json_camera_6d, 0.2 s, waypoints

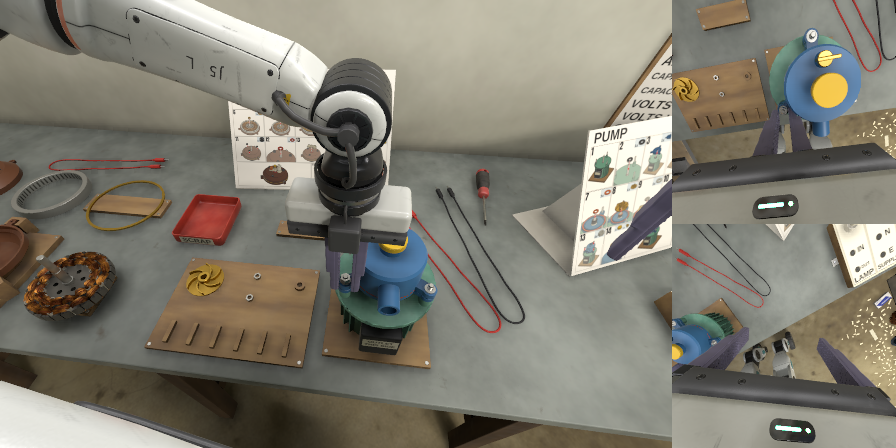R 351 60 286, 0 67 74, 70 53 -48, 128. L 14 80 437, 0 67 74, 99 11 -9, 18. Base. Head 15 48. Camera 559, 0 -67 -74
{"right": {"position": [0.351, 0.060, 0.286], "rotation": [0.710, -0.523, 0.472, 0.704, 0.526, -0.477], "gripper": 0.128}, "left": {"position": [0.014, 0.080, 0.437], "rotation": [0.140, -0.735, 0.664, 0.990, 0.105, -0.093], "gripper": 0.018}, "base": [0.000, 0.000, 0.000], "head": [0.264, 0.836]}

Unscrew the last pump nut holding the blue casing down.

{"right": {"position": [0.351, 0.060, 0.285], "rotation": [0.711, -0.516, 0.477, 0.703, 0.536, -0.467], "gripper": 0.128}, "left": {"position": [0.011, 0.079, 0.437], "rotation": [0.501, -0.642, 0.580, 0.865, 0.373, -0.335], "gripper": 0.018}, "base": [0.000, 0.000, 0.000], "head": [0.266, 0.835]}
